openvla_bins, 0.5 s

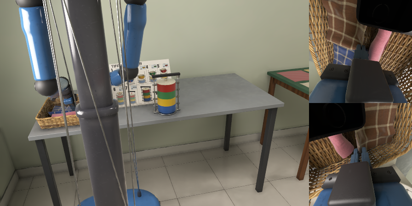R -397 26 1597, -1 70 71, -16 -70 69, 12. L -514 38 1583, 8 69 72, 16 71 -69, 2. Base. Camera 715, -4 -91 -42

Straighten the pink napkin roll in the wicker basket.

128 118 121 123 128 128 61 128 118 122 125 128 128 60 128 128 128
